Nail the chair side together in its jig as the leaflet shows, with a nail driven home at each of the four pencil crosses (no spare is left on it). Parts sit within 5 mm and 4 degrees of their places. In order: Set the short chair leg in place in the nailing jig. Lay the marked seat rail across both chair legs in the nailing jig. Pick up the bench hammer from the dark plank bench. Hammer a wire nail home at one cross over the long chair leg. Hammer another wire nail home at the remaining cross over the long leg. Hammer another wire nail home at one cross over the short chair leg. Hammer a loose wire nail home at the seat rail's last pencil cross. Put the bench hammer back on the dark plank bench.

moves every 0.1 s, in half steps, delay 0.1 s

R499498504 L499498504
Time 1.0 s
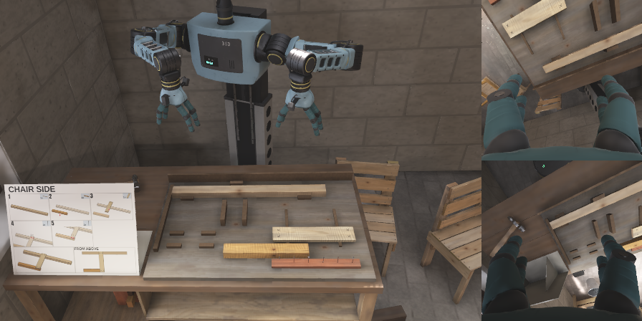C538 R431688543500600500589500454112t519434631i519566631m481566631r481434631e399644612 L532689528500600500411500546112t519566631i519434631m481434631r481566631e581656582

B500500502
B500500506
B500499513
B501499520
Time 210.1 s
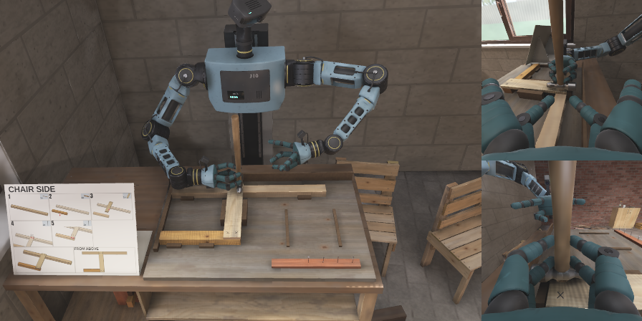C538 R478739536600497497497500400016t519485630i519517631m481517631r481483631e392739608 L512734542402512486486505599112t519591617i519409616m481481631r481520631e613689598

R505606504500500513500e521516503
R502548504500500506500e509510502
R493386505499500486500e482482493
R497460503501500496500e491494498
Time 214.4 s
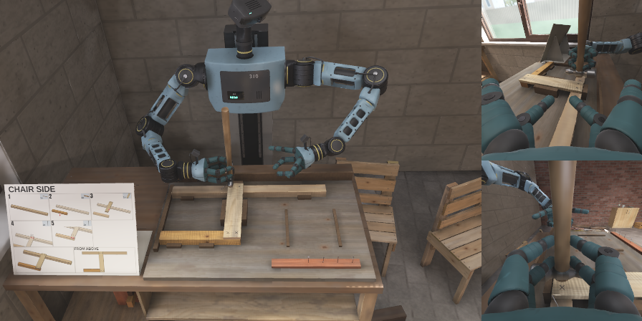C538 R471736537600501497497500400016t519485630i519517631m481517631r481483631e387736610 L516735532406512469469504595112t519591617i519409616m481481631r481520631e613690598

R490442502e488482492 L532504414500454500500
R495468503e495490493 L532506414500454500500
R497484503 L532506414502454501500
L532506414500454503500
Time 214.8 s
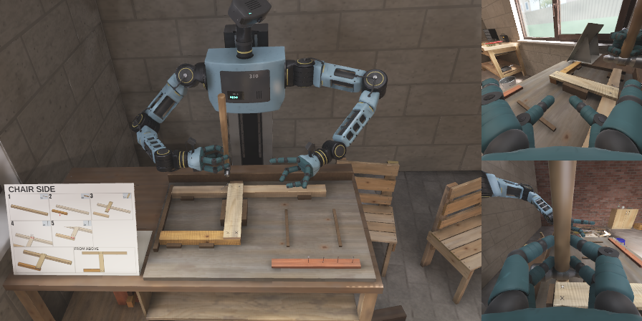C538 R469725537600501497497500400016t519485630i519517631m481517631r481483631e384732609 L521736515417511445445504583112t519591617i519409616m481481631r481520631e612694596

L529506414500454503500
L530506413502454501500
L530506413502452501500
L530506413502452501500e465502446
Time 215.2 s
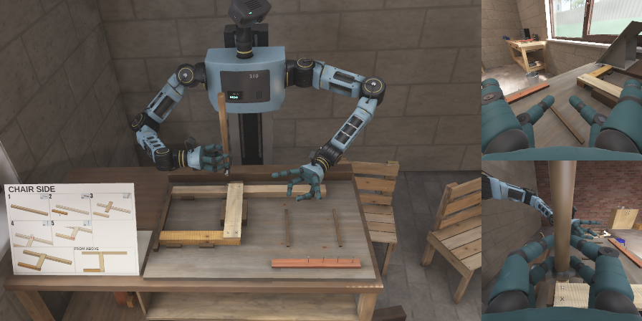C538 R469725537600500497497500400016t519485630i519517631m481517631r481483631e384732609 L527737499435510425425502566112t519591617i519409616m481481631r481520631e609699592

L530508413502452501500
L530508413502454501500
L529510414500456500500
L519522419500462500500
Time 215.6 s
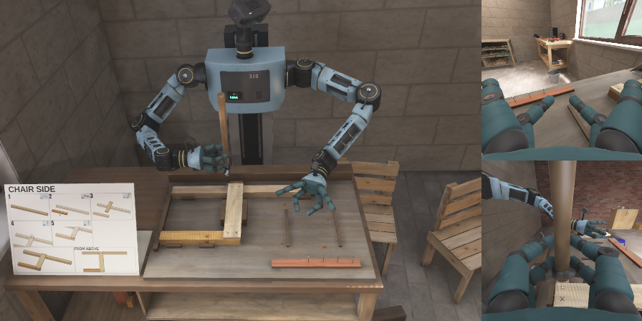C538 R469725537600500497497500400016t519485630i519517631m481517631r481483631e384732609 L533739481461510409408500540112t519591617i519409616m481481631r481520631e601700580

L510538427500470500500
L498556435
L488566443500490500500
L488564450
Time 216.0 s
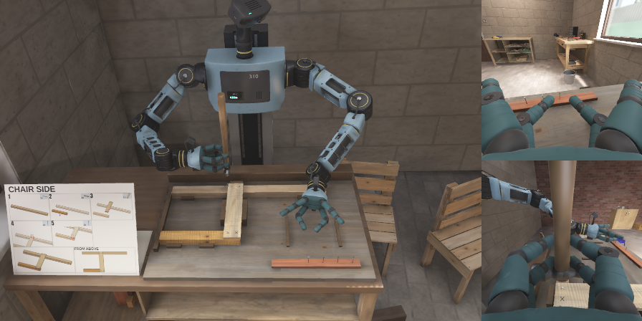C538 R469725537600500497497500400016t519485630i519517631m481517631r481483631e384732609 L535745468475510404403500525112t519591617i519409616m481481631r481520631e593703574

L491554455
L495538466
L497522476
L499510489
